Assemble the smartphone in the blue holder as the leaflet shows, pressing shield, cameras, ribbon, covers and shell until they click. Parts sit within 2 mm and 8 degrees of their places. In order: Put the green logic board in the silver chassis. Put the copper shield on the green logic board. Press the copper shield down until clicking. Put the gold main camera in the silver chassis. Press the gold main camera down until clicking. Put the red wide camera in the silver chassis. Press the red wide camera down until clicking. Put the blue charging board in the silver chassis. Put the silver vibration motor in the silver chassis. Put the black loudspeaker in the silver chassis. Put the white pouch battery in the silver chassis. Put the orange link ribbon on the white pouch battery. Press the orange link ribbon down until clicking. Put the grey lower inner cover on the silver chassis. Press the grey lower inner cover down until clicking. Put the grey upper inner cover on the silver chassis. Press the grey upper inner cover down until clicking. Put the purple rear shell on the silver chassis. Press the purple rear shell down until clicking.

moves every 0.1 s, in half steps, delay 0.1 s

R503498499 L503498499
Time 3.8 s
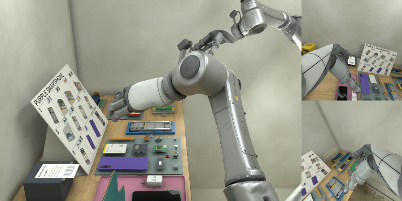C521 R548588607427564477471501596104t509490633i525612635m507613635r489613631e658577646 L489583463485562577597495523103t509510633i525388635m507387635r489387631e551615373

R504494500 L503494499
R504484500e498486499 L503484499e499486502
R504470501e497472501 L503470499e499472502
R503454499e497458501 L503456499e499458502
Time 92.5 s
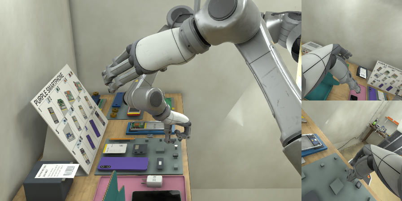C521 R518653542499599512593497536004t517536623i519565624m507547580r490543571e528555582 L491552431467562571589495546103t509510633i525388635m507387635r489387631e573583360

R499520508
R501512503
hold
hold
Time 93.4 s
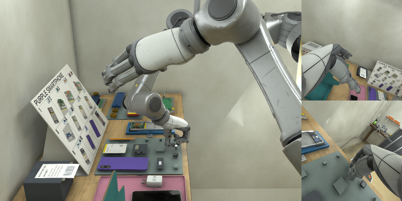C521 R517657543499599512593497536000t518541623i519562624m507547580r490543571e527558582 L491552431467562571589495546103t509510633i525388635m507387635r489387631e573583360

Rt500502499i500498499
Rt500504498i501495497m500500498r500500498
Rm500500496r500500497
Rt501506498i501494498r500500497
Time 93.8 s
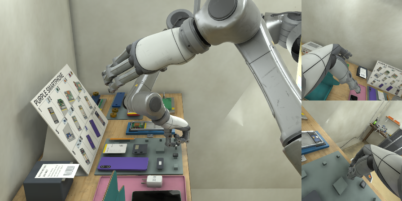C521 R517657543499599512593497536000t518542623i519561624m507547579r490543571e527558582 L491552431467562571589495546103t509510633i525388635m507387635r489387631e573583360

R502496501m500500497r500500497
R502490501m500500497r500500497
R501484503
R501480503t500506498i501494497m500501497r500501498
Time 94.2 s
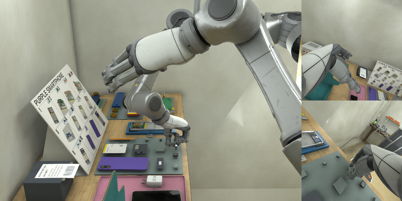C521 R517656543499599512593497536000t518542623i519561625m507547574r490544566e527557582 L491552431467562571589495546103t509510633i525388635m507387635r489387631e573583360

R503478503
R504478501
R502486501
hold
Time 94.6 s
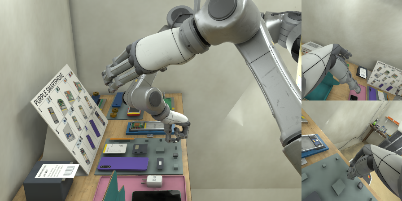C521 R517652544499599512593497537000t518542623i519561625m507548572r490544564e528554583 L491552431467562571589495546103t509510633i525388635m507387635r489387631e573583360

hold
hold
R502490511502494501500
R499482525502488501500e502478501
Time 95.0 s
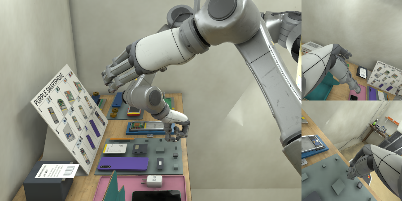C521 R517652544499599512593497537000t518542623i519561625m507548572r490544564e528554583 L491552431467562571589495546103t509510633i525388635m507387635r489387631e573583360

R496480550500476500500
R494482574500468500500
R492490595500462500500
R489498603502462501500
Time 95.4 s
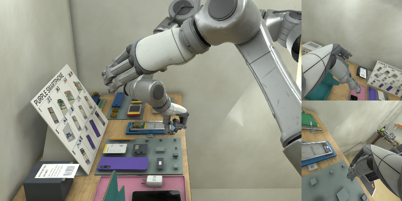C521 R516648555496599512585497553000t518542623i519561625m507548572r490544564e530548588 L491552431467562571589495546103t509510633i525388635m507387635r489387631e573583360

R490508601502462501500
R491514593502462501500
R494522574502462501500t500505498i501494496r499501499
R497526554502466501500
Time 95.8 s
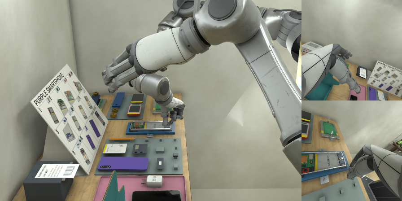C521 R513650575493599511567497575000t518542623i519561625m507548572r490545564e535544598 L491552431467562571589495546103t509510633i525388635m507387635r489387631e573583360

R497522531502476501500
R500516513502486501500t500506498
R501508503t500506498
R502502501t500506498
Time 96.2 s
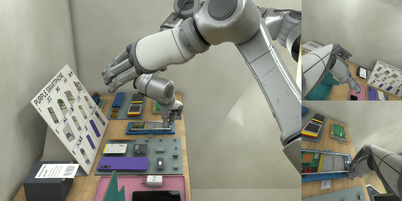C521 R513655581491599510554496584000t518542624i519560624m507548572r489545563e536545600 L491552431467562571589495546103t509510633i525388635m507387635r489387631e573583360

Rt500506497i501495498
Rt500506497
Rt500506497
Rt500506498
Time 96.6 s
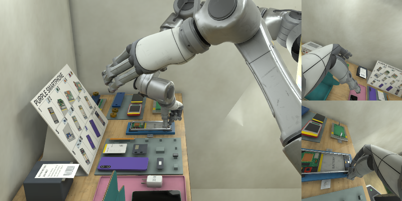C521 R513655581491599510554496584000t518542623i519560624m507548572r489545563e536545600 L491552431467562571589495546103t509510633i525388635m507387635r489387631e573583360

Rt500506498
Rt500506497
Rt500506497
Rt500506497
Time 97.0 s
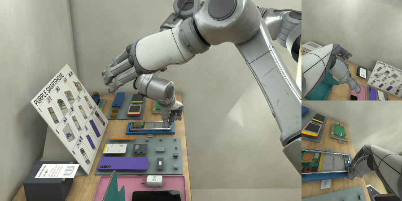C521 R513655581491599510554496584000t518542623i519561624m507548572r489545563e536545600 L491552431467562571589495546103t509510633i525388635m507387635r489387631e573583360

Rt500506498
R502502501t500506498
R500504500t500506498i501494497
R500504500t500506498
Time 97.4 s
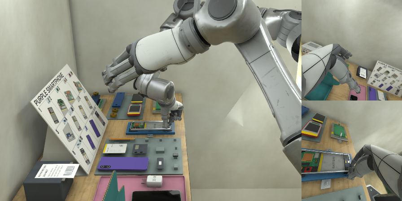C521 R513655581491599510554496584000t518542623i519561624m507548572r489545563e535546600 L491552431467562571589495546103t509510633i525388635m507387635r489387631e573583360

R500502500t500506498
Rt500506498
Rt499506498
Rt499506498
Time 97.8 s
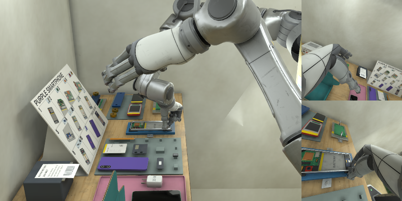C521 R512656580491599510554496584000t518542623i519561624m507548572r489545563e535546600 L491552431467562571589495546103t509510633i525388635m507387635r489387631e573583360

Rt499506498
Rt499506497
Rt499506497
Rt499506497
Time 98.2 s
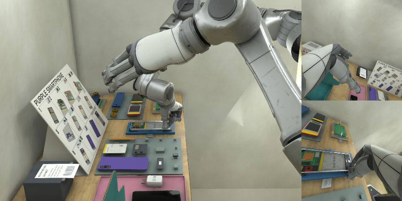C521 R512656580491599510554496584000t518542623i519561624m507548572r489545563e535546600 L491552431467562571589495546103t509510633i525388635m507387635r489387631e573583360

Rt499506498
Rt499506498
Rt499506498
Rt499506498
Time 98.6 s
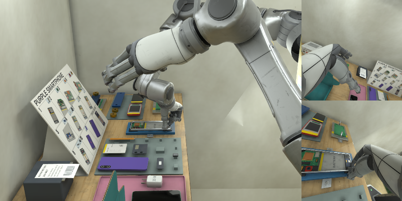C521 R512656580491599510554496584000t518542623i519561624m507548572r489545563e535546600 L491552431467562571589495546103t509510633i525388635m507387635r489387631e573583360

Rt499506498
Rt499506497
R503500499t499506497
Rt499506497
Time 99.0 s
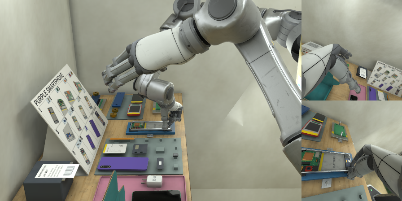C521 R512656580491599510554496584000t518542623i519561624m507548572r489545563e535546600 L491552431467562571589495546103t509510633i525388635m507387635r489387631e573583360

Rt499506498
Rt499506498
Rt499506498
Rt499506498
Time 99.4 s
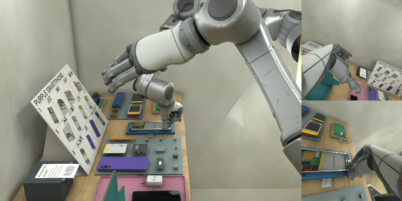C521 R512656580491599510554496584000t518542623i519561624m507548572r489545563e535546600 L491552431467562571589495546103t509510633i525388635m507387635r489387631e573583360

Rt500503499i501497499
Rt500500499i500499500
Rt500499500i500501500
hold
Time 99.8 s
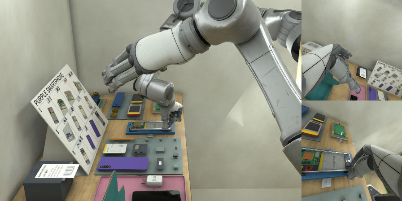C521 R512656580491599510554496584000t518542623i519561625m507548572r489545563e535546600 L491552431467562571589495546103t509510633i525388635m507387635r489387631e573583360

Rt500498500i500502500
Rt499496500i499503500m500500502r500499502
Rt499493500i499505500m500499504r500499503
Rt499496500i499503500m500500502r500499505
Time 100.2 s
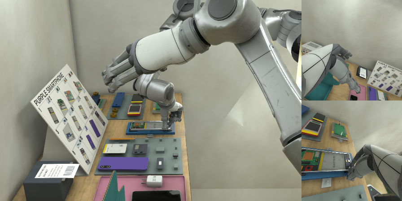C521 R512656580491599510554496584000t518539623i519563624m507548573r489545565e535546600 L491552431467562571589495546103t509510633i525388635m507387635r489387631e573583360

Ri500501499m500500502r500499505
Rm500500502
R502496501r501500502
R502494501m500500502
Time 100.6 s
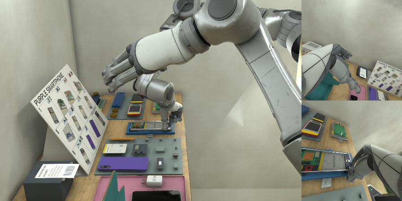C521 R512656580491599510554496584004t517536623i519565623m507547576r489544570e535546600 L491552431467562571589495546103t509510633i525388635m507387635r489387631e573583360

R501490498492500504500m500500502r500500501
R496484492484500509500t500500499m500500502e514480520
R495484492479498511500m500500502
R496492494481498510500m500500502
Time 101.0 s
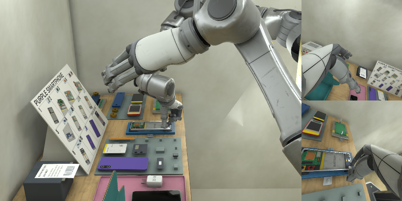C521 R511654579487599503554504584004t517536622i519565623m507547578r489544571e537544602 L491552431467562571589495546103t509510633i525388635m507387635r489387631e573583360

R499498497486500508500
hold
R502500501497500501500
hold
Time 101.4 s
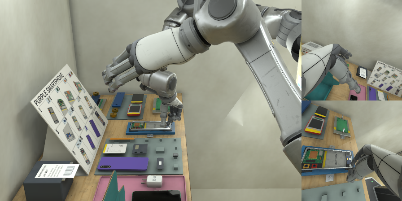C521 R510653578482598495553514584004t517536622i519565623m507547580r489544571e540542607 L491552432467562571589495546103t509510633i525388635m507387635r489387631e573583360

R502498501
hold
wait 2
R504490495502498507500t500498500i500502500
R507480486505494515500
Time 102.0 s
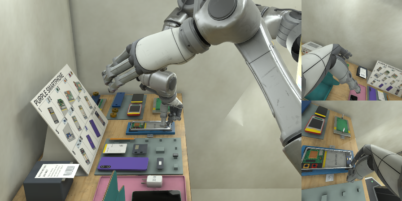C521 R510653578482598495553514584004t517536622i519565623m507547580r489544571e540542607 L491552431467562571589495546103t509510633i525388635m507387635r489387631e573583360

R511472464507486522500
R515472442508482524500
R520478424510480525500
R521484416510480525500
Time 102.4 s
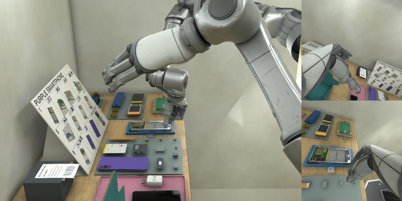C521 R512648569467594497542517589007t517534622i519567623m507547580r489544571e538537602 L491552432467562571589495546103t509510633i525388635m507387635r489387631e573583360

R520490413507480522500
R520494413507480515500e466504408
R517498415506478500500e472506409
R515500414507478486500
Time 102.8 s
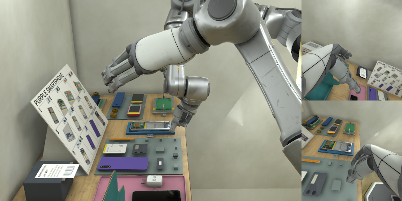C521 R515646550455589497526516595007t517534622i519567623m507547580r489544571e531537584 L491552431467562571589495546103t509510633i525388635m507387635r489387631e573583360

R514504416509480476500
R512506421512480473500
R507512434512480473500
R505514453512482473500
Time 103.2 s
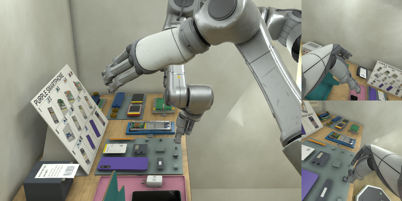C521 R518647533472596499513505599007t517534622i519567623m507547580r489544571e527539567 L491552431467562571589495546103t509510633i525388635m507387635r489387631e573583360

R503514474509486476500
R502512488507492481500
R501506498504496489500
hold
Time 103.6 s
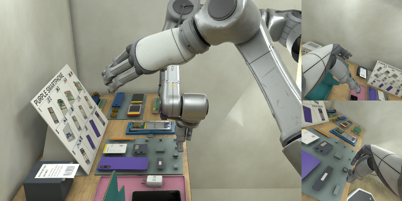C521 R519650527488599504505496600007t517534622i519567623m507547580r489544571e525544559 L491552431467562571589495546103t509510633i525388635m507387635r489387631e572583360

hold
hold
hold
R496508500
R491518501
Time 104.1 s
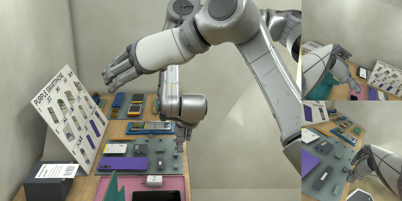C521 R519651527488599504504496600007t517534622i519567623m507547580r489544571e525545559 L491552431467562571589495546103t509510633i525388635m507387635r489387631e573583360

R491526501
R493526502
R497520501
R499512502
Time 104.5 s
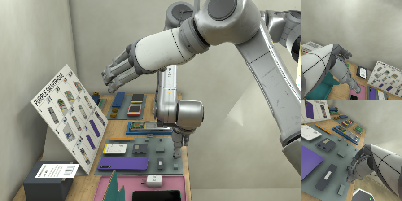C521 R516656527488599504504496600007t517534622i519567623m507547580r489544571e525549558 L491552431467562571589495546103t509510633i525388635m507387635r489387631e573583360

R501504503
hold
Rt500501500i500499500
Rt501504500i500496500
Ri500496500
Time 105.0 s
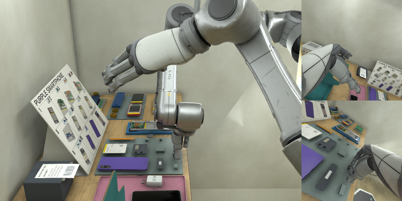C521 R516657527488599504504496600006t517535622i519567623m507547580r489544571e524550558 L491552431467562571589495546103t509510633i525388635m507387635r489387631e573583360

Rt500504500i500495500
Rt501504500i501495500
Rt500501500i500498499
Rt500504499i500496498m500500497r500500497
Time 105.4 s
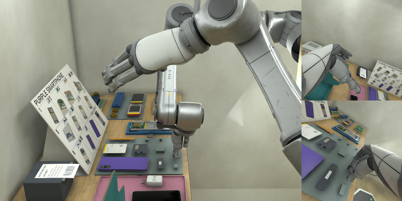C521 R516657527488599504504496600002t517537623i519564625m507547580r489544571e524550558 L491552431467562571589495546103t509510633i525388635m507387635r489387631e573583360

R502496501t500504498
R502492501t501505498i501495498m500500496r500500497
R501486503m500500497r500500497
R503480503m500500497r500500497
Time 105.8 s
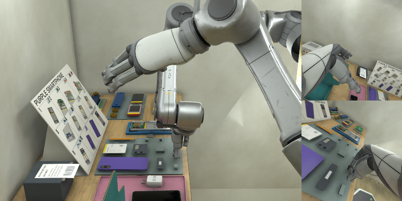C521 R516656527488599504504496600002t517537622i519564624m507547576r489544568e525549558 L491552431467562571589495546103t509510633i525388635m507387635r489387631e573583360

R503476503m500500497r500501497
R502478501
R502486501
hold
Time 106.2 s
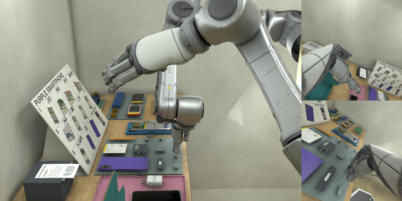C521 R516652527488599504504496600002t517537622i519564624m507547573r489545564e525546559 L491552431467562571589495546103t509510633i525388635m507387635r489387631e573583360

R501498503
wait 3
R501488509
R501478522
R500474547499502502500
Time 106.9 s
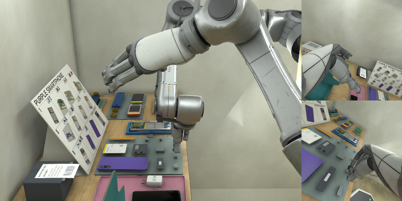C521 R516650528488599504504496600002t517537622i519564624m507547572r489545564e525544561 L491552431467562571589495546103t509510633i525388635m507387635r489387631e573583360

R499476570
R495480588e514468565
R493486598502500501500
R494490602
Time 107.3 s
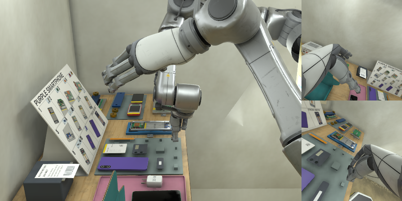C521 R515646541487599504505497600002t517537622i519564624m507547572r489545564e527539571 L491552431467562571589495546103t509510633i525388635m507387635r489387631e572583360

R496494603502502501500
R496498601
R496504603501502503500
R494508602
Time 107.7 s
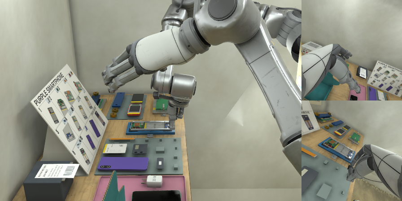C521 R514645562487599504505496600002t517537622i519564624m507547572r489545564e533535588 L491552431467562571589495546103t509510633i525388635m507387635r489387631e573583360

R495512600
R496516597502502501500e533518572
R495522588e531526567
R497528571501502503500
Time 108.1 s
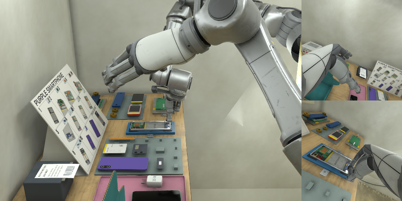C521 R513648583486599505506496600002t517537622i519564624m507547572r489545564e540535604 L491552431467562571589495546103t509510633i525388635m507387635r489387631e573583360

R498530551
R501524526
R501514509
R501506503502500501500
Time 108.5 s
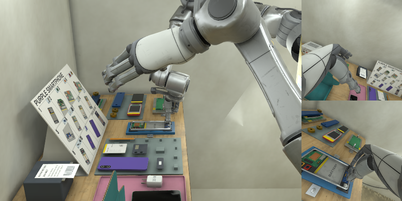C521 R512654594486599505507496600002t517537622i519564624m507547572r489545564e543539611 L491552432467562571589495546103t509510633i525388635m507387635r489387631e573583360

R502502501
hold
hold
hold
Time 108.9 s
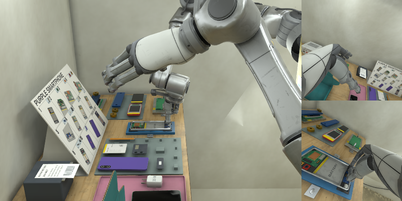C521 R512655594485599506507495600002t517537622i519564624m507547572r489545564e543540610 L491552432467562571589495546103t509510633i525388635m507387635r489387631e573583360

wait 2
R502500501
R503504499
R503504499
R502504501
hold
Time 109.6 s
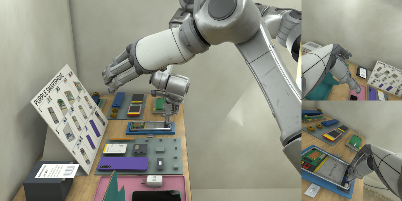C521 R512656594485599506507495600002t517537622i519564624m507547572r489545564e542541610 L491552431467562571589495546103t509510633i525388635m507387635r489387631e573583360

hold
hold
Rt500502500i500497499
Rt500501500i500499500
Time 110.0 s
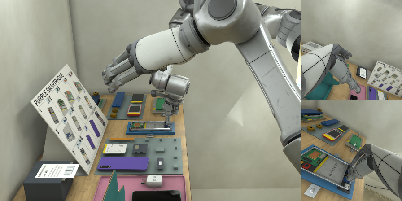C521 R512656594485599506507495600002t517537622i519564624m507547572r489545564e542541610 L491552431467562571589495546103t509510633i525388635m507387635r489387631e573583360

Rt500499500i500501500
hold
Rt500498500i500502500
Rt500497500i500504500m500500503r500499503
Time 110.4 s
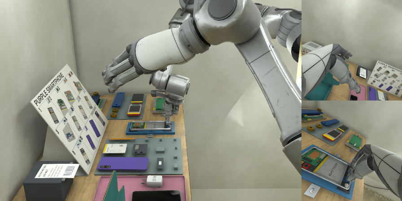C521 R512656594485599506507495600003t517536623i519565624m507547572r489545564e542541610 L491552432467562571589495546103t509510633i525388635m507387635r489387631e573583360

Rm500500505r500499505
hold
Rm500500503
Ri499499500m499500502r500500502
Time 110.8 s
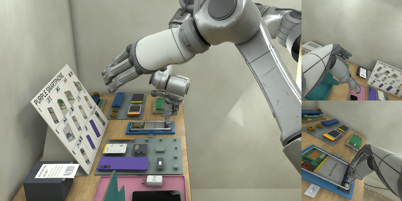C521 R512656594485599506507495600007t517534623i518568624m507547578r489544570e542541610 L491552432467562571589495546103t509510633i525388635m507387635r489387631e573583360

R502496501m499500502
R502494501m500500502
R502486501r500500501
R502476501
R502472501
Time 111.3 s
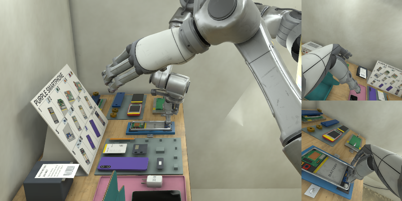C521 R512654594485599506507495600007t517534623i518568624m507547580r489544571e543540610 L491552432467562571589495546103t509510633i525388635m507387635r489387631e573583360

R502478501
R502488501
hold
R502498501
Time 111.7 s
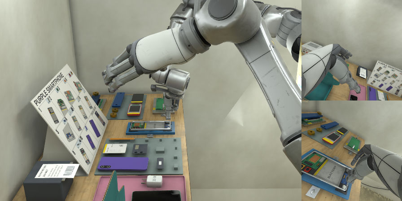C521 R512650594485599506507495600007t517534623i518567624m507547580r489544571e544537611 L491552431467562571589495546103t509510633i525388635m507387635r489387631e573583360

hold
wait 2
R504500500499496502500
R505500498497490501500e508508514
R507502498494480500500e519510529
